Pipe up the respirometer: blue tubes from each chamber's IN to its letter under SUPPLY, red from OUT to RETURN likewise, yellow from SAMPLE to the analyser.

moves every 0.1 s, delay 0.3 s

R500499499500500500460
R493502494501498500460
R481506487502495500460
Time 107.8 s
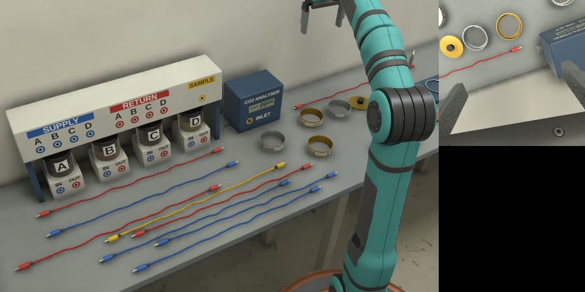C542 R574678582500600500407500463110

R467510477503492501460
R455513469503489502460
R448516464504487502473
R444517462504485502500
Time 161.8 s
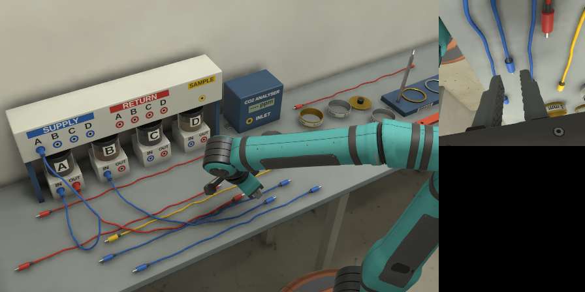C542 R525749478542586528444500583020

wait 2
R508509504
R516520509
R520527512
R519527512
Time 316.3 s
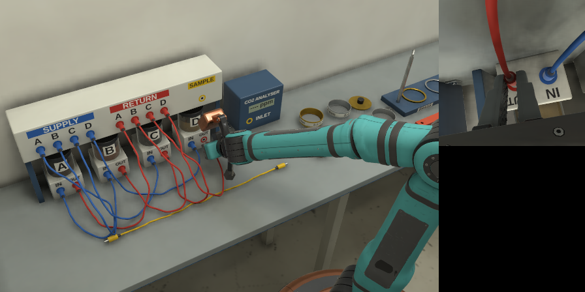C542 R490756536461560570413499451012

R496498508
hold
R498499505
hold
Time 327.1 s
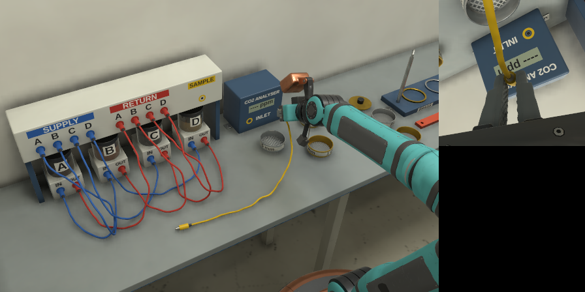C542 R544732545460559570409480464011

R474534518497494506500
R479529520498496504500
R484522519
R488514516
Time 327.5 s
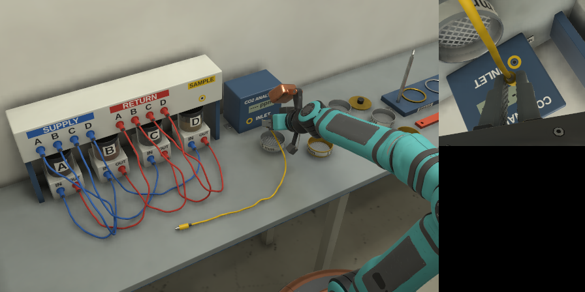C542 R534745549446558562416469456011

R493508511
hold
hold
hold
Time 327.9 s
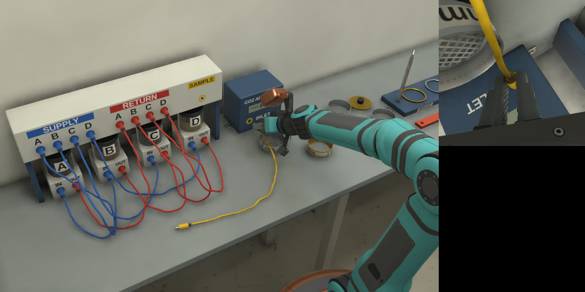C542 R528753556443557560418466454011

R498498502
R496498504500500501500
R495498507
R495498507
R496499508
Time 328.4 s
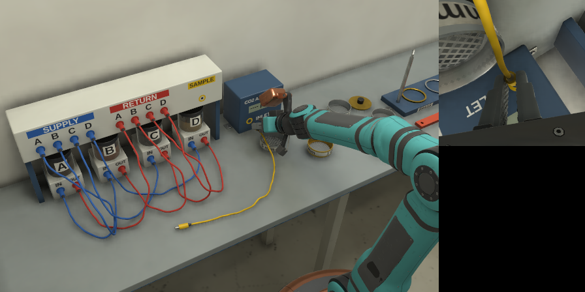C542 R527754557443557560418466454011

R496499508
hold
hold
hold
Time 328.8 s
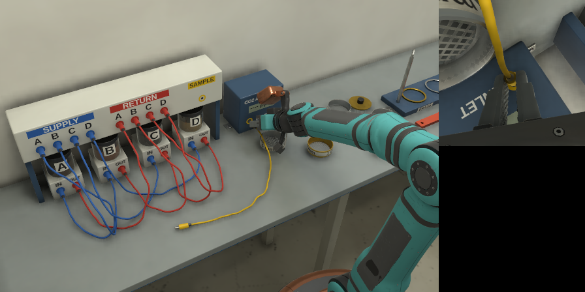C542 R526753559443557559418465454011

R497499505
R495499509502501501500
R494499511503501501500
R493499512
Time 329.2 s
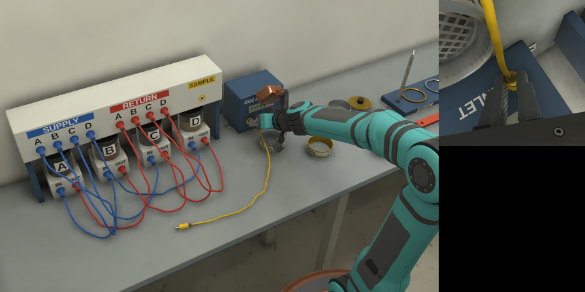C542 R525753560443557559418465454012

R494499511
hold
R495499509502501501500
hold
